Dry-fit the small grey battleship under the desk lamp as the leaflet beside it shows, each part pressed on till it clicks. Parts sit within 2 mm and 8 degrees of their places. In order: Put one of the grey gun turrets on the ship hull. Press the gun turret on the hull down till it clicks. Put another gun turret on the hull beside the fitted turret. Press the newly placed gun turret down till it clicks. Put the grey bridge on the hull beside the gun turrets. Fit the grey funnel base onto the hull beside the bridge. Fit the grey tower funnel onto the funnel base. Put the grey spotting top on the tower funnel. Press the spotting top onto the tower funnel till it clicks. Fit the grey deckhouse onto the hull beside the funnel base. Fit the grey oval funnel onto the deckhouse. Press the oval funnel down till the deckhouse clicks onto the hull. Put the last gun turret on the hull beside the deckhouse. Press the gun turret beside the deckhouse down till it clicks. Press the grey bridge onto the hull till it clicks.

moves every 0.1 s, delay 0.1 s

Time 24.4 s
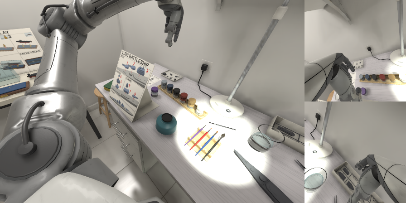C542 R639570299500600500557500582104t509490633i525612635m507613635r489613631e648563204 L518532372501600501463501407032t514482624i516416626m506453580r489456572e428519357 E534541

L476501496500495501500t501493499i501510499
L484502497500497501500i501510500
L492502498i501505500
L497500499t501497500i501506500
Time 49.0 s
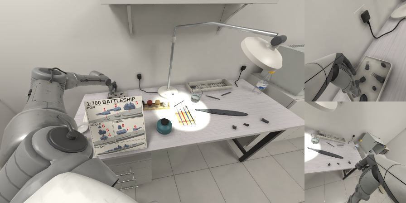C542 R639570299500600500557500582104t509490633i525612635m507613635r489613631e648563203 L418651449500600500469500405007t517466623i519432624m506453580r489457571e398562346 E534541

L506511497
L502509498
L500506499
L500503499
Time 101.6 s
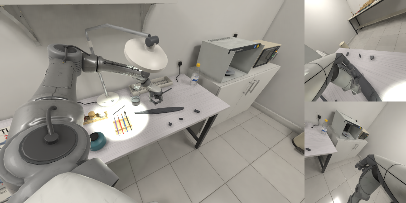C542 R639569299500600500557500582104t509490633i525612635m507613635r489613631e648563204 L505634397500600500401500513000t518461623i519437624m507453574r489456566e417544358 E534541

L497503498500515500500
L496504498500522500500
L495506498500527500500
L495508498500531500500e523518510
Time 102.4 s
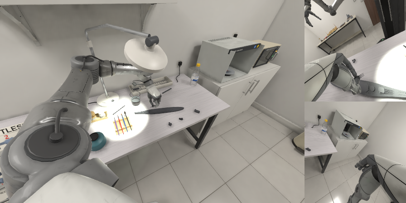C542 R639569299500600500557500582104t509490633i525612635m507613635r489613631e648563203 L502640397501600500437500577000t518461623i519437624m507453573r489456566e429556362 E534541

L492513502500527501500e531515506
L492513501500523501500e525513503
L492511501500517501500e520510502
L493509501501511501500
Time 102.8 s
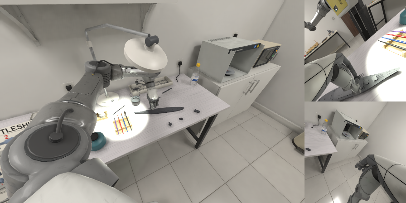C542 R639569299500600500557500582104t509490633i525612635m507613635r489613631e648563203 L498646397501600499470501595000t518461623i519437624m507453573r489456566e439562364 E534541

L495506500501506501500
hold
hold
hold
hold
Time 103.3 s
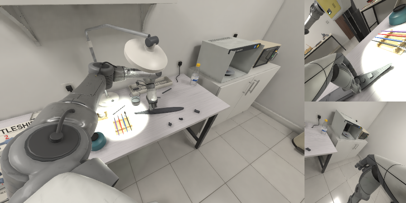C542 R639570299500600500557500582104t509490633i525612635m507613635r489613631e648563203 L497648398500600500478500597000t518461623i519437624m507453573r489456566e442564365 E534541

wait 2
L498501499
L495504499500501500500
L495506499
L496507499
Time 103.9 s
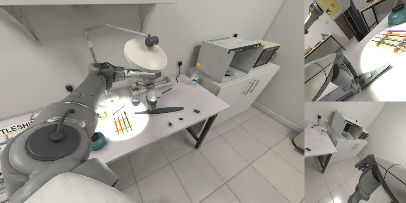C542 R639570299500600500557500582104t509490633i525612635m507613635r489613631e648563203 L496650398500600500478500598000t518461623i519437624m507453573r489456566e442564365 E534541

L497506499
L499504499
L500503499
L500502499
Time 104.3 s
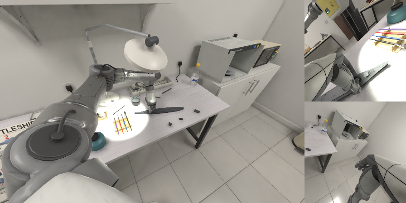C542 R639570299500600500557500582104t509490633i525612635m507613635r489613631e648563203 L495653398500600500478500598000t518461623i519437624m507453573r489456566e442566364 E534541

L499501499
L499501499
hold
hold
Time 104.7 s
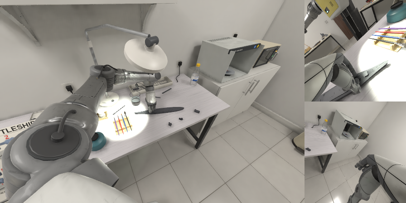C542 R639570299500600500557500582104t509490633i525612635m507613635r489613631e648563203 L495654398500600500478500598000t518461623i519437624m507453573r489456566e442567364 E534541

hold
hold
hold
L499499499
hold
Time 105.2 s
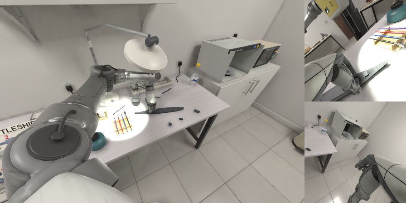C542 R639570299500600500557500582104t509490633i525612635m507613635r489613631e648563203 L495653398500600500478500598000t518461623i519437624m507453573r489456566e442567364 E534541

hold
hold
hold
hold
L499499498
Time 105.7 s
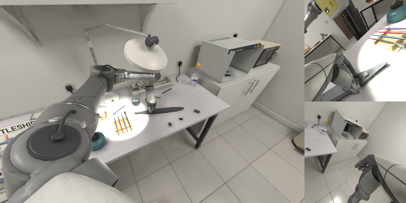C542 R639570299500600500557500582104t509490633i525612635m507613635r489613631e648563203 L495653398500600500478500598000t518461623i519437624m507453573r489456566e442567364 E534541

hold
L499499499
hold
hold
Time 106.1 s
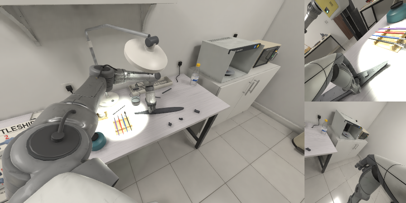C542 R639570299500600500557500582104t509490633i525612635m507613635r489613631e648563203 L495653398500600500478500598000t518461623i519437624m507453573r489456566e442567364 E534541

Li500502499
Lt500499500i500501500
Lt500501500i500499500
hold
